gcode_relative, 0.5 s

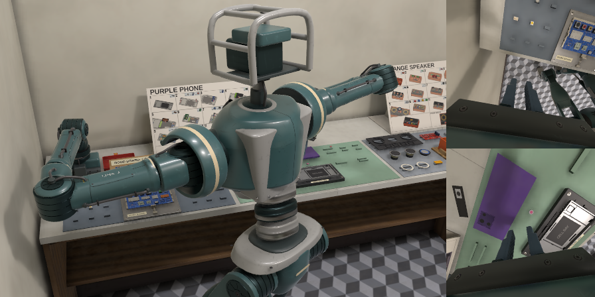R 204 -471 60, 1 0 -100, -98 -21 -1, 26. L 398 332 156, -1 0 -100, -50 -87 1, 18. Base. Camera -716 888 953, 61 -63 -48, -71 -70 1

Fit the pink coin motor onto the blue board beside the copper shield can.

T1 G91 G1 X-20.9 Y-25.3 Z-19.1 A0.2 B-0.2 C2.4 S25.7
